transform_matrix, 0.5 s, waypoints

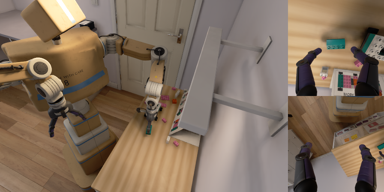R 283 -122 1043, 0 0 -100, 0 100 0, 126, tips 0 -74 146, 0 74 147. L 407 283 838, 0 0 -100, -65 76 0, 81, tips 0 49 146, 0 -48 147. Base. Camera 811 -146 1660, -53 48 -70, 63 77 5
right matrix: -1.000 0.000 -0.003 0.283 0.000 1.000 -0.002 -0.122 0.003 -0.002 -1.000 1.043; gripper: 0.126; thumb: 0.000 -0.074 0.146; index: 0.000 0.074 0.147
left matrix: -0.761 -0.649 -0.001 0.407 -0.649 0.761 0.002 0.283 0.000 0.002 -1.000 0.838; gripper: 0.081; thumb: 0.000 0.049 0.146; index: 0.000 -0.048 0.147
base: 0.000 0.000 0.000

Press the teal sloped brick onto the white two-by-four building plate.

right matrix: -1.000 0.000 -0.002 0.283 0.000 1.000 -0.002 -0.122 0.002 -0.002 -1.000 1.043
left matrix: -0.761 -0.649 0.000 0.407 -0.649 0.761 0.001 0.282 -0.001 0.000 -1.000 0.798; thumb: 0.000 0.050 0.146
